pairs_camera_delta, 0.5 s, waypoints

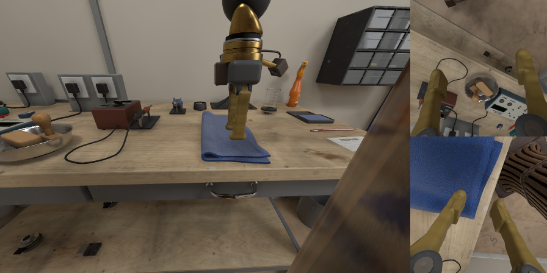R 63 -19 288, 1 91 41, 2 41 -91, 37. L -279 -91 74, -2 89 45, -67 32 -66, 100. Camera 193, 1 -89 -45

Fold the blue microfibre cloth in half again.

R: position x=-2 y=+52 z=+28 rotation rx=+7.7 ry=+1.1 rz=-3.5 | L: position x=+0 y=+0 z=+0 rotation rx=+0.1 ry=+0.0 rz=+0.0
